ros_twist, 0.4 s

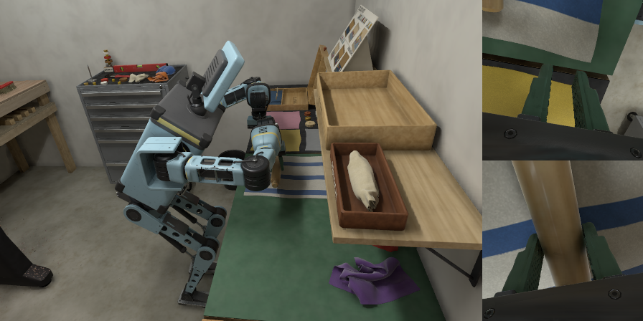R 470 3 44, 17 -1 -99, 99 0 17, 40. L 387 177 93, 1 1 -100, -100 5 -1, 22. Base. Camera 541 -1221 833, -16 84 -52, 99 13 -8

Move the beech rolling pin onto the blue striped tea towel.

right_twist: {linear: {x: -0.006, y: 0.027, z: -0.036}, angular: {x: 0.00, y: 0.00, z: 0.00}}
right_gripper: {position: 0.001}
left_twist: {linear: {x: 0.000, y: 0.000, z: 0.000}, angular: {x: 0.00, y: 0.00, z: 0.00}}
left_gripper: {position: 0.022}
cmd_vel: {linear: {x: 0.000, y: 0.000}, angular: {z: 0.000}}
